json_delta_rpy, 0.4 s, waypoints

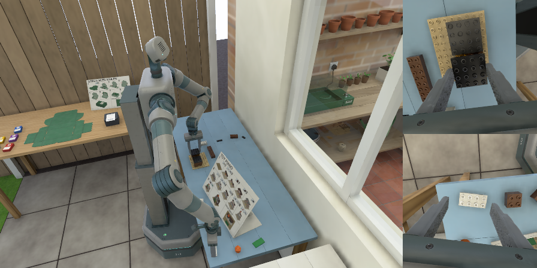R 268 -640 57, 0 0 -100, 7 100 0, 82. L 216 116 83, 0 0 -100, -99 -17 0, 63. Base. Camera 238 -1368 1358, 2 80 -60, 99 -7 -7

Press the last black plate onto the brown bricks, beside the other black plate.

{"right": {"position": {"x": 0.1, "y": 0.2, "z": 0.1}}, "left": {"position": {"x": -0.2, "y": 0.9, "z": -9.5}, "rotation": {"roll": -0.1, "pitch": 0.1, "yaw": 0.0}, "grip": 0.41}}
